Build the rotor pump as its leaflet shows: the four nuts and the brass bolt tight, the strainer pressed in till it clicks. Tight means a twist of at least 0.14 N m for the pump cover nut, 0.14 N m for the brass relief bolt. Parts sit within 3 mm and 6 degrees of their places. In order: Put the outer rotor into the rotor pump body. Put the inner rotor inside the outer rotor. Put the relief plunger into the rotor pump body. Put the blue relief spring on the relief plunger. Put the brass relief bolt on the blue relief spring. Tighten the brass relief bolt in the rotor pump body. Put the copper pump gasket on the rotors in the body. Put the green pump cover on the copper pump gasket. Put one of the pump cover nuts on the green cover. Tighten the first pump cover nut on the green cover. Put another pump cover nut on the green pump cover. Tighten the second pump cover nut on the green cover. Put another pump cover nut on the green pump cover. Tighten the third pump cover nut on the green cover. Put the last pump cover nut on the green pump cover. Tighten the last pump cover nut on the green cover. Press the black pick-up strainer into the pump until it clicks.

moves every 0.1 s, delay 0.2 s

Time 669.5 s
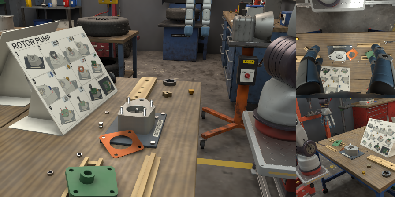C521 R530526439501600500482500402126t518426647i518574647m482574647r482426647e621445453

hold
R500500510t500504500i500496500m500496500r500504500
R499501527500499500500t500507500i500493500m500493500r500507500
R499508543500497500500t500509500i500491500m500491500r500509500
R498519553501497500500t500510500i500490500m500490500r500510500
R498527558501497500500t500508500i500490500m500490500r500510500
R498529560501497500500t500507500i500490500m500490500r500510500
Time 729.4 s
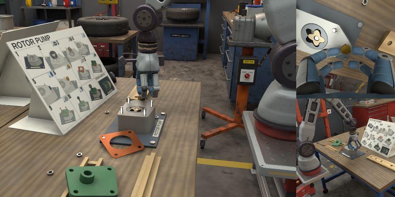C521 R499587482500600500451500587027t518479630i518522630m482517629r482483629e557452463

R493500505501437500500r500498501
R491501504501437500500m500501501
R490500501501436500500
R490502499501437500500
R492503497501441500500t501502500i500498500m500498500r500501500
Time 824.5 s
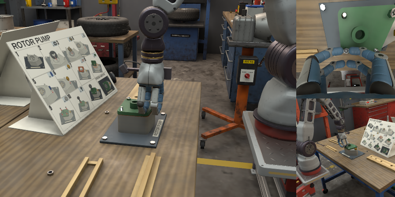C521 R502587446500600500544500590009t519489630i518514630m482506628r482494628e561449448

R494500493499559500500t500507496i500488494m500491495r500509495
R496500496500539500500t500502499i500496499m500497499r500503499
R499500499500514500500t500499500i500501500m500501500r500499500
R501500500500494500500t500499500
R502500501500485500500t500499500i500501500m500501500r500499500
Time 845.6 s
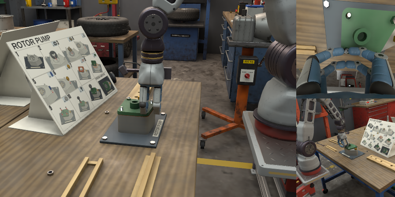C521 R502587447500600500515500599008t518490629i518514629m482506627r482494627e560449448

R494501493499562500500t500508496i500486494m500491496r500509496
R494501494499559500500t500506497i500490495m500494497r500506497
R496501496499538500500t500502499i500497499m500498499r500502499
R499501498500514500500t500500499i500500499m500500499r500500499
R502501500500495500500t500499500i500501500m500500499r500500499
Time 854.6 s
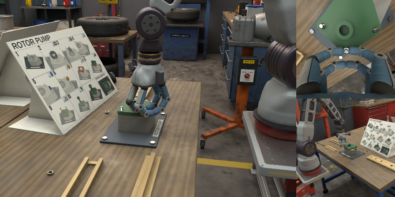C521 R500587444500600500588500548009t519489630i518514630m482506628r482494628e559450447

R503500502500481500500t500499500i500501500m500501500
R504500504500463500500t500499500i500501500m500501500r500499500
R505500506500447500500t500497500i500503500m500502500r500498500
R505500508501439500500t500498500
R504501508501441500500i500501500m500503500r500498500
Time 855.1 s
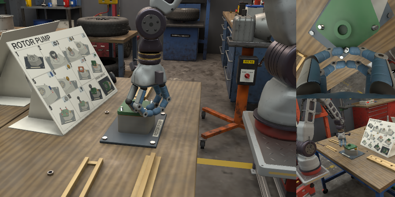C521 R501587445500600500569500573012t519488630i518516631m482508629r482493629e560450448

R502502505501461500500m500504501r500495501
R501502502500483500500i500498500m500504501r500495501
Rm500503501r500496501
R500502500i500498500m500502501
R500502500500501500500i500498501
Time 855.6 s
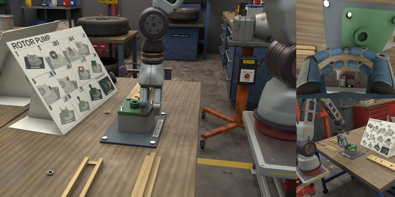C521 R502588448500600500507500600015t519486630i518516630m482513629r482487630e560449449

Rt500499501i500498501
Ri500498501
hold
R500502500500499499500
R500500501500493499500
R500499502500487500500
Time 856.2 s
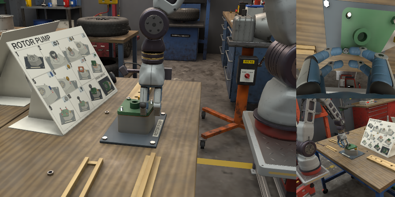C521 R502588448500600500508500600014t519485630i518515630m482514630r482486630e560449449

R500499502500483500500
R500500502500483500500t500502500m500499501r500501501
R500501501500489500500t500505500m500496501r500504501
R500501500500495500500t500505500
Rt500504500i500500499m500495500r500505500
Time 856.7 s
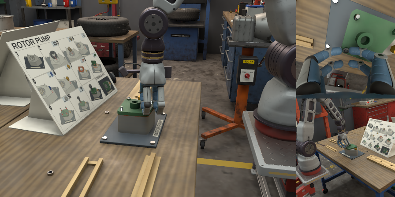C521 R503587449500600500484500599012t519487631i518515631m482513631r482487631e561449449

Rt500499500m500494500r500505500
Ri500499500m500494500r500505500
R499501500500502500500t500502498i500495498m500496497r500504498
R500501499500509500500t500510494i500484491m500487490r500513490
R500501497500517500500t500516488i500476483m500479481r500522481
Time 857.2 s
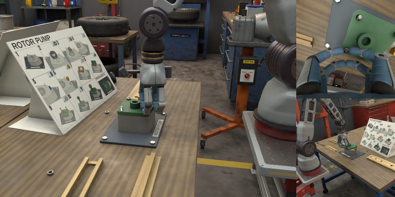C521 R502588449500600500483500599010t519489630i518515631m482506631r482493631e561449449

R500500496500524500500t500518487i500474481m500477480r500523480
R500500495500529499500t500517489i500475483m500477483r500522483
R499500495499531500500t499517488i500474482m500478483r500522483
R499500496499531500500t499516489m500479484r500521484
R499501496500530500500t500516488m500478483r500522483
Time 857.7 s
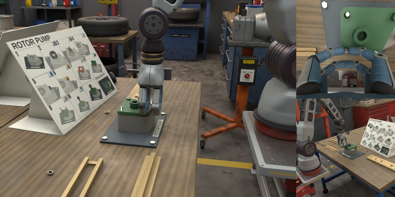C521 R502588447500600500525500597008t519491630i518515630m482505628r482495628e560450448

R499501496500530499500t501518487i500472480m500477482r500523482
R499501496500530500500
R498501497499530500500
R498501497499530500500
R497501497499530500500
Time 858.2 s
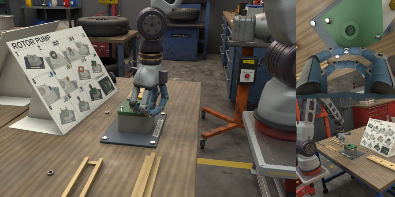C521 R501587445500600500570500572008t519490631i518514631m482505629r482495628e559450447

R497501498500530500500
R497501498500529500500
R498501499500519499500
R500501500499508499500t499515489i500478486m500481487r500518487
Rt500505497i500491496m500493496r500507496
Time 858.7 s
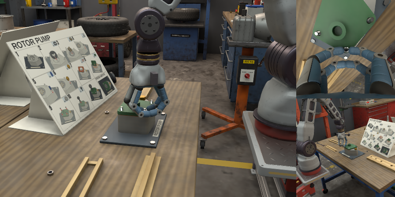C521 R499587443500600500594500533009t519490631i518515631m482505629r482495628e558450447

R501501501t501500500i500500501m500499500r500501500
Rt500499500i500501500m500501500r500499500
R501500501t500499500
Rt500499500i500502500m500500499r500500499
Rt500497500i500504500m500502499r500498499
Rt500496500m500503500r500497500
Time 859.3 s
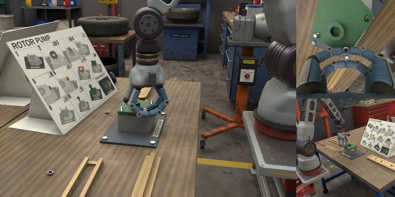C521 R499587443500600500595500531012t519487632i518516631m482507629r482493629e559450447

Rt500496499i500502500m500503500r500497500
Ri500499500m500503500r500497500
Rt500500499i500498500m500504501r500496501
R500500500500498500500t500502500i500497500m500504501r500496501
R500500500501491501500r500497501
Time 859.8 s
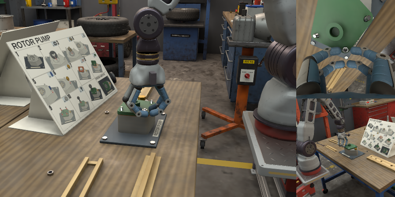C521 R499587444500600500595500531019t519483630i518518631m482511629r482489629e558450447

R501500501501482501500m500502501r500498501
R504500503501467500500
R505501504500457500500t500502500m500499501r500501501
R504501503500467500500t500505500m500495500r500505500
Rt500505500r500505500
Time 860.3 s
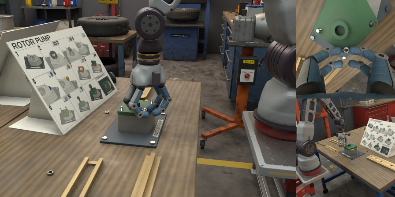C521 R500587444500600500579500561015t519485631i518516631m482514631r482486630e559450447

R500501500500497500500t500504500m500495500r500505500
R500501500t500499500m500495500r500505500
Rm500495500r500505500
Rt500503498i500494497m500495497r500504497
Rt500511494i500484491m500486490r500514490
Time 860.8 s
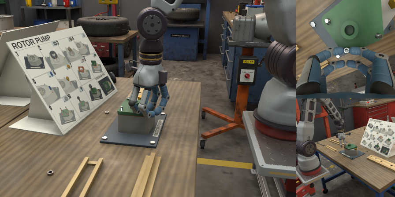C521 R501587445500600500564500577011t519489631i518516631m482507631r482493631e560450448

Rt500517488i500475483m500478481r500522481
Rt500517487i500474481m500477480r500523480
Rt499518487i500473481m500476481r500524481
hold
R500500500500502500500
R499500499500512500500
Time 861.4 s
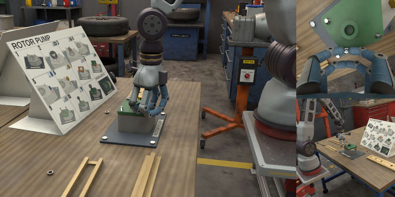C521 R501588445500600500564500577008t518491630i518514630m482505629r482495629e560450448

R498501498500522500500
R497501497500528500500
R497501497499529500500
R496501498499529499500
R496501499499528499500t502518486i500472479
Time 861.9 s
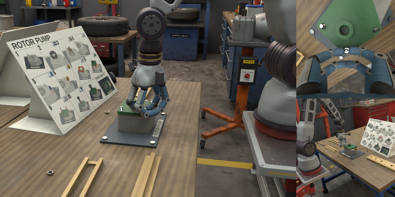C521 R500587444499600501584500554009t517490631i518515631m482505629r482495629e559450447

R497502499500519500500
R499502500t501515489i500477485m500481486r500519486
Rt499505497i500491496m500493496r500507496
R501501501t498500500i500500501m500499500r500501500
R501500501t499499500i500501500m500501500r500499500
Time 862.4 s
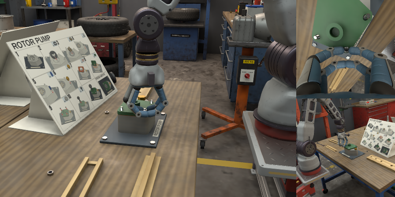C521 R499587443499600501597500525009t519490631i518515631m482505629r482495629e558450447

Rt499499500
R500500500t500499500i500502500m500500499r500500499
Rt500497500i500504500m500502500r500498500
Rt500495500i500504500m500506500r500494500
Rt500497500i500502500m500507501r500493501
Ri500499500
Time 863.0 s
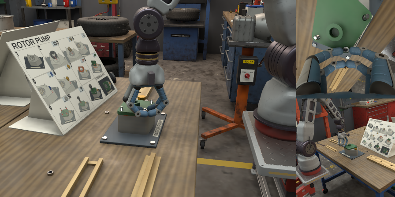C521 R499587443500600500597500526015t518486631i518518631m482508630r482492629e558450447

hold
R500497501500499500500t501500499m500503500r500497500
R499483503500495500500t501499499m500503500r500497500
R497470507500488500500
R492474516500474500500t500499500
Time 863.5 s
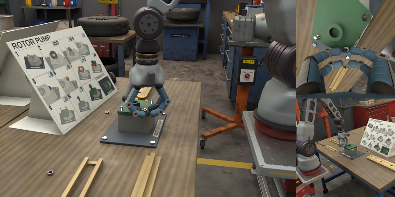C521 R499586444500600500596500527017t518484631i518518631m482515630r482485630e560450447

R487489525501460499500
R485500531501453499500
R484503532501451500500
R483504533500451500500
R482504533501450500500
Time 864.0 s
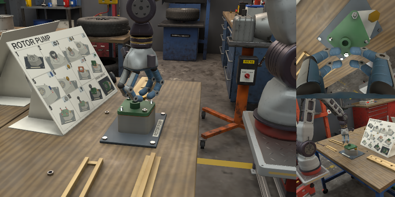C521 R494578454500600500565500576018t518483630i518517631m482517631r482483630e561449452

R480503534501451500500
R479503534501451500500
R478504534501451500500
R477504533501450500500
R476504533501450500500
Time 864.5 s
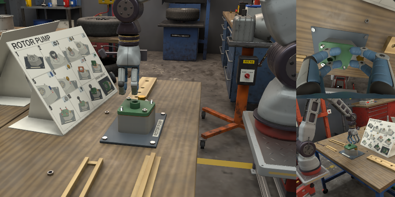C521 R484580472500600500485500599018t518483630i518517631m482517631r482483630e551454459

R475505533501451500500
R474509532501451500500
R474515529501454500500
R480524521500464500500
R487532513500477500500
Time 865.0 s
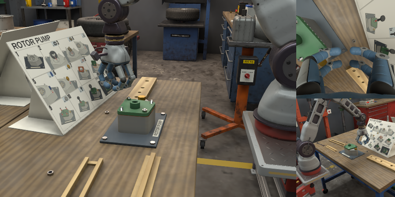C521 R471584488500600500415500552018t518483630i518517631m482517631r482483630e540462467

R493537506500489501500
R498536502
R500523500
R500509500
hold
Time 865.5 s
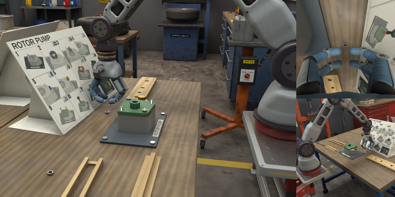C521 R466600493500600500403500526018t518483631i518517631m482517631r482483630e530471472

hold
R501506499501506500500
R502513498501512500500
R502516498500510500500
R501513500t500502500i500498500m500498500r500501500
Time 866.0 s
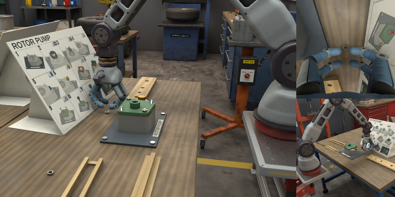C521 R466603493500600501406500534018t518483631i518517631m482517631r482483630e529472472

R500508500t500505500i500495500m500495500r500505500
R500503500t500505500i500495499
Rt500504500i500495500m500495500r500504501
Rt500498500i500499500m500495500r500504501
Rm500495500r500505500
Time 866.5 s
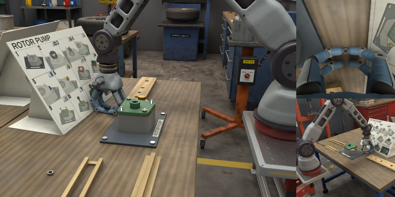C521 R467607493500600500407500537011t518487630i518514631m482512631r482488630e527473473

Rm500495500r500505500
Rm500495500r500505500
Rt500503499i500496498m500497498r500503498
Rt500508496i500489493m500491493r500509493
Rt500513493i500481489m500483488r500516488
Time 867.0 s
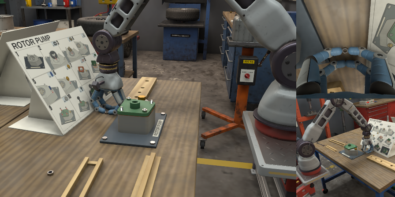C521 R466607493500600500407499537011t518486630i518513630m482506631r482493630e527473472

Rt500513493i500481488m500482487r500518488
hold
R500500500i500480488m500483488
R500497500
R501491499
R505477497500495500500
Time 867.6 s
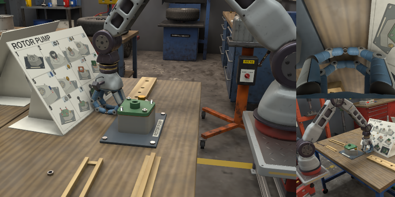C521 R467606492500600500407500537007t518488630i518511630m482505629r482495629e527473472

R512465493500489500500
R522461487500480500500
R531465481501472499500
R535468477501468499500
R536469476500467499500
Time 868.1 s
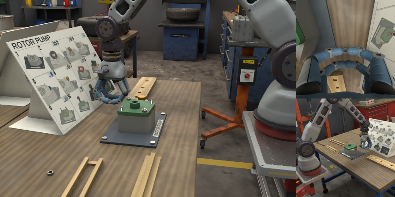C521 R473593489499600500402499518007t518488630i518511630m482505629r482495629e540462467

R536469477500467500500
R536470476500467500500
R535477476500468499500
R531489478500471499500
R520510486500481499500
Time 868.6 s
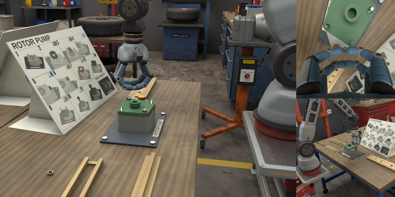C521 R493576475499600501411499455007t518488630i518511630m482505629r482495629e562449458

R508526494
R501524499
hold
R500501500
hold
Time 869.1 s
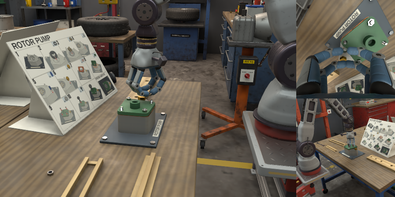C521 R498583472499600500419500441007t518488630i518511630m482505629r482495629e561450457

hold
R502501498
R503502495500499500500
R504502494
R503502494
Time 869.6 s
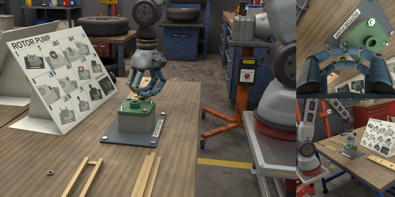C521 R499583471500600500419500441007t518488630i518511630m482505629r482495629e561450457

R502504496
R500506498
R500508500
R501507501499504500500
R503505502499525500500
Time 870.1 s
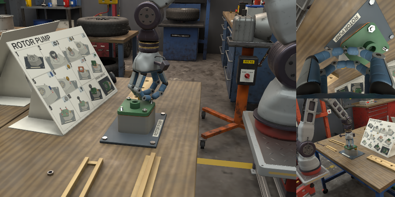C521 R500585469500600500420500440007t518488630i518511630m482505629r482495629e560450457

R507502503499548500500
R509502502500561500500
R510502500500563500500
R510502497500563500500
R509502495499564500500
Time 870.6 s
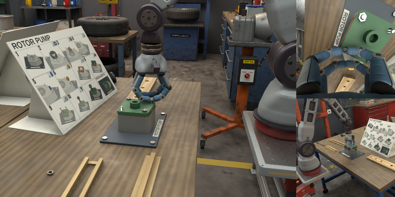C521 R503586470500600500400500501007t518487630i518511630m482505629r482495629e562449457

R508502493499564500500
R507502491500564500500
R505502489500564500500
R502502488499564500500
R500502488499563500500
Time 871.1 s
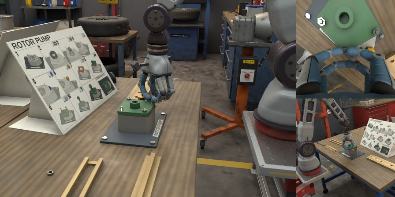C521 R507586468500600500457500590007t518488630i518511630m482505629r482495629e564448456

R498502488499563499500
R495502489499563499500
R494501490499560500500
R495500493500539500500
R498498496500516500500
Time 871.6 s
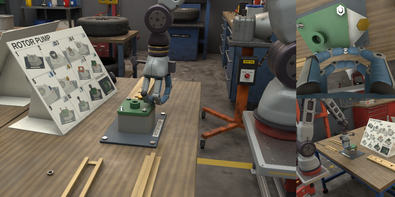C521 R506586463500600500561500579007t518489630i518512630m482505629r482495629e564448454

R499498498
hold
Rt500511492i500479485
hold
Rt500508494i500483489m500486491r500513492
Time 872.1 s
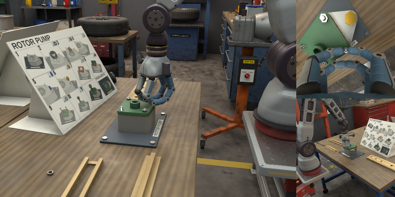C521 R506586462500600500578500562007t518489630i518513631m482505629r482495629e564448454

R499500499t500503498i500494497m500495497r500505497
R500501500500495500500t500499500i500500501m500499500r500501500
R502501502500475500500i500501500m500501500r500499500
R504501505500453500500
R504501508501440500500t500498500i500501499m500501499r500499499
R502501509501437500500t500496500i500502499m500502499r500498499
R500500509501437500500t500494500i500504500m500503500r500497500
